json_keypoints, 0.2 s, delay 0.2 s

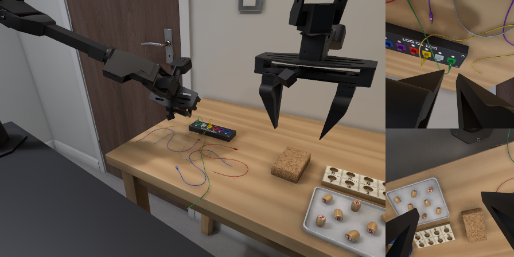R 340 -276 207, 0 -1 -100, -3 100 -1, 66. L 494 79 81, 67 3 -74, -8 100 -3, 14. Camera -28 -357 383, 69 55 -46, 61 -79 -2
{"right": {"points": [339.1, -274.4, 327.3, 340.7, -318.8, 207.8, 338.3, -232.9, 206.8]}, "left": {"points": [413.1, 75.6, 170.4, 492.2, 96.2, 81.0, 494.8, 62.5, 81.9]}}

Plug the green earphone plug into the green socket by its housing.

{"right": {"points": [339.3, -274.2, 327.1, 340.7, -318.6, 207.6, 338.2, -232.7, 206.6]}, "left": {"points": [409.7, 76.7, 171.5, 488.8, 97.6, 82.1, 491.4, 63.9, 82.9]}}
